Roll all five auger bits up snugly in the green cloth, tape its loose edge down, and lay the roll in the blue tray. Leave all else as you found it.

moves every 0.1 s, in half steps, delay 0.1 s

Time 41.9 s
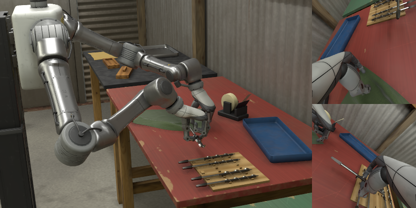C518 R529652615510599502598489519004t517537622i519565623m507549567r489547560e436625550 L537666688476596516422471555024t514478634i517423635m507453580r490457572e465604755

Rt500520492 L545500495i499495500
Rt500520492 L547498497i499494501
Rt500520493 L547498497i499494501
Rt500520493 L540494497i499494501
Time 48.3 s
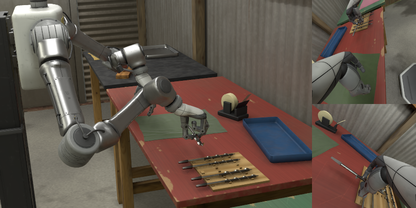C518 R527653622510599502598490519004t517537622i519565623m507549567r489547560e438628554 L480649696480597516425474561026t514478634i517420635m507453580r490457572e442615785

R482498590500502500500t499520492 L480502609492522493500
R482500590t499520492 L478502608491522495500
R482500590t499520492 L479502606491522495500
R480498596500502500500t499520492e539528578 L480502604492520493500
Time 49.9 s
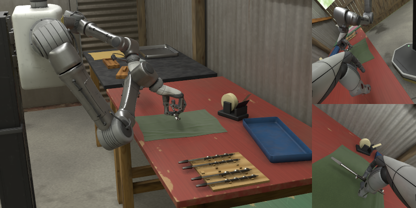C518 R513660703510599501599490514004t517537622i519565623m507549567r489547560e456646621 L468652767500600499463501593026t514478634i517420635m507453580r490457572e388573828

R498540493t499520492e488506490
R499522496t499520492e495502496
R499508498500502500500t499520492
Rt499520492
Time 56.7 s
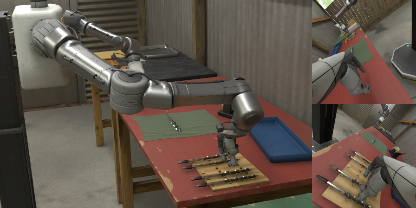C518 R550659579501600496473504596014t516529622i518573623m507547580r489543571e476588552 L468652767500600500464500593026t514478634i517420635m507453580r490457572e388573828

R494528505
R494534505
R497532503
R498530501
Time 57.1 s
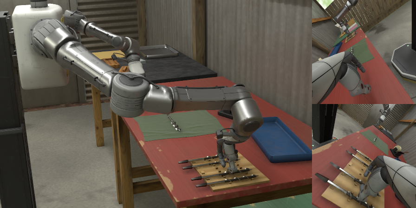C518 R549665580500600496473504596014t516529622i518573623m507547580r489543571e476591553 L468652767500600500464500593026t514478634i517420635m507453580r490457572e388573828

R498524501
R498512501
hold
Rt500499501i500500501
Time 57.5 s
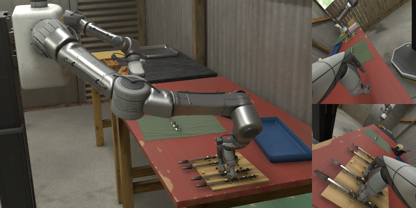C518 R549669580501600496473504596014t516529622i518573623m507547580r489543571e477593555 L468652767500600500464500593026t514478634i517420635m507453580r490457572e388573828

hold
Rt500501501i500499501
Rt501505500i500496501
Rt501506500
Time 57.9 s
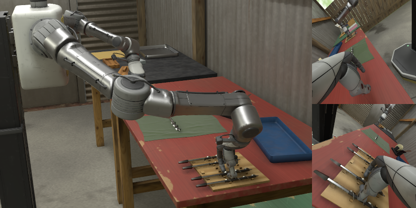C518 R549669580501600496473504596014t516529623i518572623m507547580r489543571e477593555 L468652767500600500464500593026t514478634i517420635m507453580r490457572e388573828

Rt501506499i500495500
Rt500501500i500495500
Ri501495500
Ri501495500
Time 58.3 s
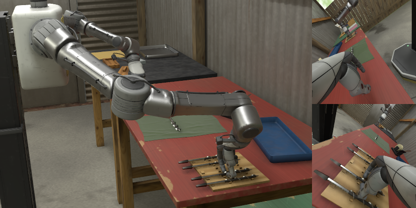C518 R549669580501600496473504596007t517533623i518567623m507547580r489543571e477593555 L468652767500600500464500593026t514478634i517420635m507453580r490457572e388573828

Ri500495500
Ri500496500
Ri500496500
Rt500502499i500499500
Rt501510497i501493497m500500499r500500499
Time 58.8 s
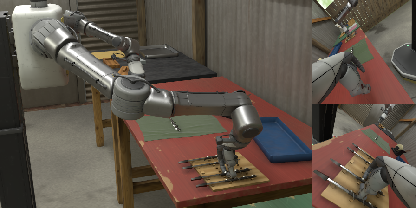C518 R549669580501600496473504596006t517533623i519562624m507547580r489543571e477593555 L468652767500600500464500593026t514478634i517420635m507453580r490457572e388573828

Rt502518494i503486492m500500497r500500497
Rt502522491i504481488m500500496
Rt502520492i504481489r500500497
R496488501t502520492m500500497r500500497
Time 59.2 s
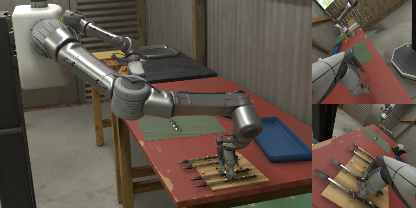C518 R549669580501600496473504596002t517536622i520561623m507547577r489543569e477593555 L468652767500600500464500593026t514478634i517420635m507453580r490457572e388573828

R496476501t502520493m500500497r500500497
R498462499t502520493i504481489m500500497r500500497
R498454501t502520493m500500497r500501497
R498450499t502520492m500500497r500501497
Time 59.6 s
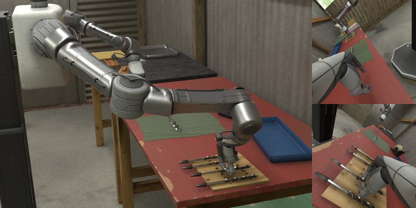C518 R549665580501600496473504596002t517536622i519561623m507547573r489543565e476592554 L468652767500600500464500593026t514478634i517420635m507453580r490457572e388573828

R500454500t502520492m500500497r500501497
R499472502t502520492m500501497r500501498
R498488501t502520493r500501498
Rt502520493r500502499
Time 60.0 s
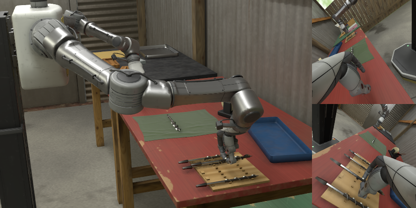C518 R549657580501600496473504596002t517536622i519561623m507547569r489545562e475588551 L468652767500600500464500593026t514478634i517420635m507453580r490457572e388573828

Rt502520493m500501499
R496498505t502520492
R488494526502508499500t502520492e491494489
R479490548503520497500t502520492
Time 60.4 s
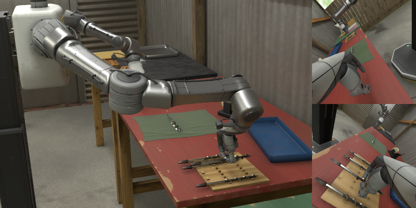C518 R549656581501600497473504596003t517536622i519561623m507549568r489547560e475588551 L468652767500600500464500593026t514478634i517420635m507453580r490457572e388573828

R471488569503528497500t501520493
R465490583505534497500t501520493
R463494589507536496500t501520492
R465498592507538496500t501520492
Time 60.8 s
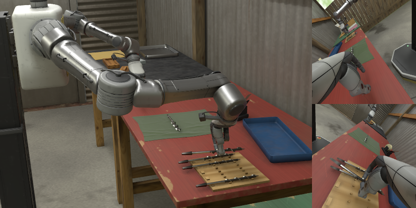C518 R543655596502600498494502600003t517536622i519561623m507549568r489547560e468586545 L468652767500600500464500593026t514478634i517420635m507453580r490457572e388573828

R465498592506538495500t501520492
R463498591506536495500t501520492
R463498591507536496500t501520492
R463498591507538496500t501520492
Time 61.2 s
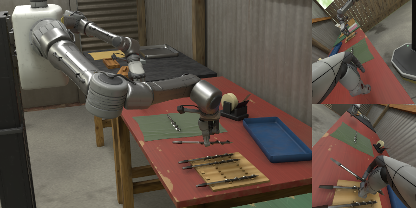C518 R537655615505600500521499598003t517536622i519561623m507549568r489547560e462587541 L468652767500600500464500593026t514478634i517420635m507453580r490457572e388573828

R462498593507538496500t501520492
R461498595508536494500t501520492
R464498594508536494500t501520492
R465498592506536495500t501520492
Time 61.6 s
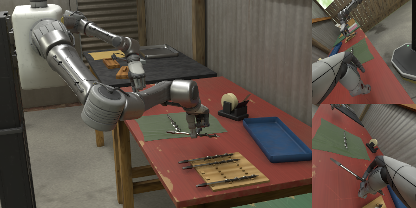C518 R529655635508600503546494588003t517536622i519561623m507549568r489547560e459596542 L468652767500600500464500593026t514478634i517420635m507453580r490457572e388573828

R465498592506536495500t501520492
R465498592506536495500t501520492
R463498591506538495500t501520492
R463498591506538495500t501520492
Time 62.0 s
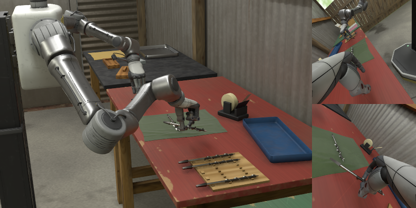C518 R522655654511599505568489573003t517536622i519561623m507549568r489547560e456618555 L468652767500600500464500593026t514478634i517420635m507453580r490457572e388573828

R463498591506536495500t501520492
R465498592504536495500t501520492
R465500592503536497500t501520492
R463500591503536497500t501520492
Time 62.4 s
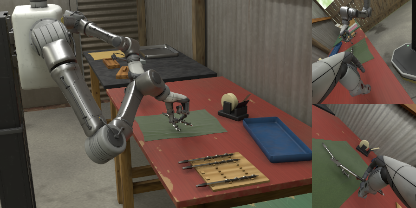C518 R515655673515599505585484551003t517536622i519561623m507549568r489547560e453638579 L468652767500600500464500593026t514478634i517420635m507453580r490457572e388573828

R463500591503536497500t501519492
R465502590504536495500t501519492i504480488
R466512586504534495500t501519493
R469526576503530497500t501519493e475516597
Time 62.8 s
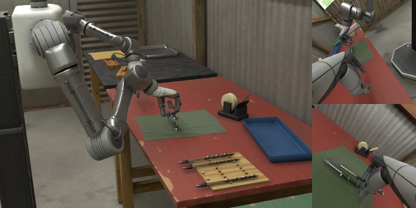C518 R508655693519598504595481526003t517536622i519561623m507549568r489547560e449649606 L468652767500600500464500593026t514478634i517420635m507453580r490457572e388573828

R480546546502518499500t501519493e479510548
R491560516t501520492e480508504
R499554498t501520492e485506487
R499536496t501520492e491502489
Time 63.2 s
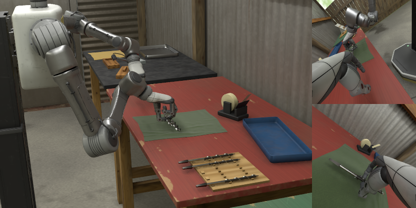C518 R505666701520598502597480514002t517536622i520561623m507549568r489547560e444652618 L468652767500600500464500593026t514478634i517420635m507453580r490457572e388573828

R499516498t501519493e497500495
Rt501519493
Rt501520492
Rt501520492
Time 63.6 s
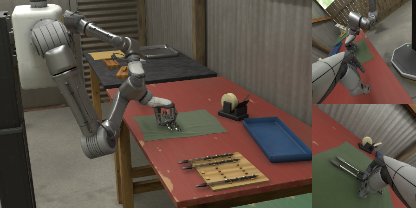C518 R505669701520598503597479515003t517536622i520561623m507549568r489547560e442652617 L468652767500600500464500593026t514478634i517420635m507453580r490457572e388573828

Rt501520492
Rt501519493
R499498496t501519493
Rt501520493
Rt501520492
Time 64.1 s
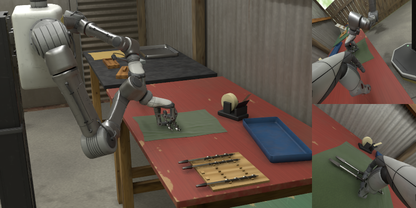C518 R505669701520598503597479515003t517536622i520561623m507549568r489547560e442652616 L468652767500600500464500593026t514478634i517420635m507453580r490457572e388573828

Rt501520492
Rt501520492
Rt501520492
R499498498t501513496i502487493
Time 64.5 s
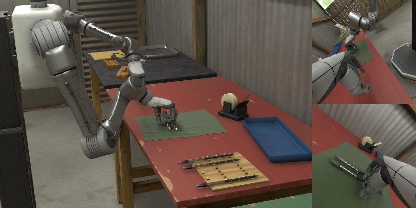C518 R505669701520598503597479515003t517536622i520561623m507549568r489547560e442652616 L468652767500600500464500593026t514478634i517420635m507453580r490457572e388573828

R497498497t500503499i500497498
Rt500499500i500501500
R495498496
R495494496t500500499
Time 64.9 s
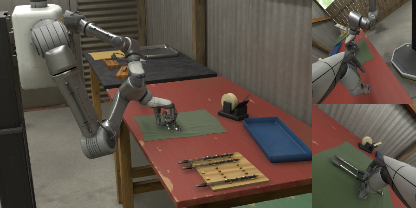C518 R505669701520598503597479515005t517534622i519563623m507549568r489547560e442652616 L468652767500600500464500593026t514478634i517420635m507453580r490457572e388573828

R497478497t500500499i500500499
R499460498t499496500i499505500m500499502r500499502
R504444493500496500500t499494501i499509501m500499506r500498505
R512440481499490502500i498508501m500498508r500497507
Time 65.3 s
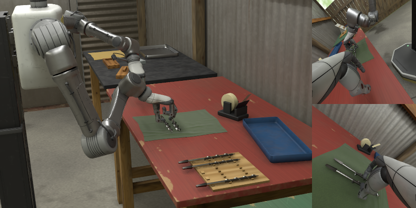C518 R504663701520598503597479515008t517533622i519565623m507548569r489546562e443652617 L468652767500600500464500593026t514478634i517420635m507453580r490457572e388573828

R521460458498480501500t500498500m500499508r500498507e537484453
R526482439495470503500m500500506r500499505
R527494429495464503500r500500503
R525498428497462503500m500500502r500500502
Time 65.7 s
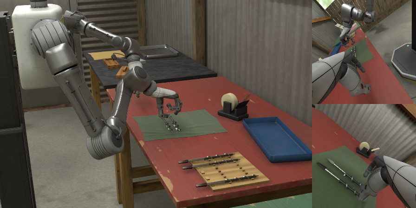C518 R509656691518598504593482532014t516529622i518572624m507547578r489543570e449649608 L468652767500600500464500593026t514478634i517420635m507453580r490457572e388573828

R525498430497464503500
R526498433497464503500m500500501
R526498433495464503500e528442398
R527498431495464503500e528434398
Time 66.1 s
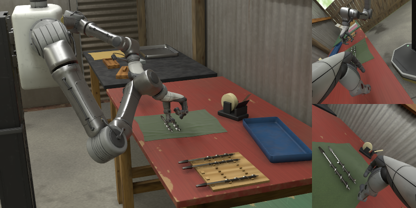C518 R515657677515599505581485557013t516529622i518572624m507547580r489543571e453641586 L468652767500600500464500593026t514478634i517420635m507453580r490457572e388573828

R527498431497464503500e525428403
R525498430497464503500
R525498430497466503500
R527498431497466503500
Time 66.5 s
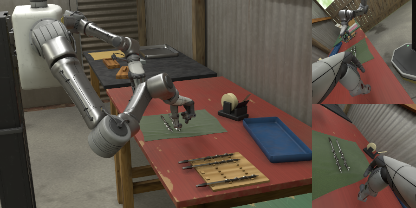C518 R520656663512599505563489577014t516529622i518572624m507547580r489543571e459626566 L468652767500600500464500593026t514478634i517420635m507453580r490457572e388573828

R527500431496464505500
R527498431496464505500
R527498431495464503500
R527498431495464503500
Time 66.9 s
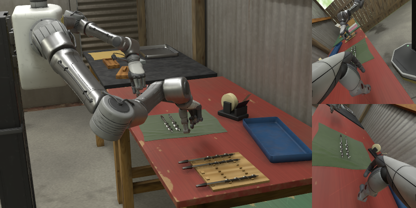C518 R526656648508600505541493591014t516529622i518572624m507547580r489543571e463607551 L468652767500600500464500593026t514478634i517420635m507453580r490457572e388573828

R526498433496464505500
R526498433496466505500
R526498433494466505500
R524500432494464505500
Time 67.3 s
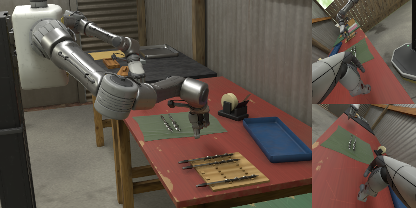C518 R532656634505600503517496598014t516529622i518572624m507547580r489543571e468590546 L468652767500600500464500593026t514478634i517420635m507453580r490457572e388573828

R526498435494462505500
R526498435495462503500
R523498436494464505500
R522502440494466505500
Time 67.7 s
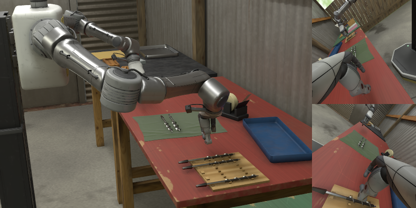C518 R537656620502600501490499600014t516529622i518572624m507547580r489543571e471585547 L468652767500600500464500593026t514478634i517420635m507453580r490457572e388573828

R516510453495472503500
R509514469497482503500
R502510486
hold
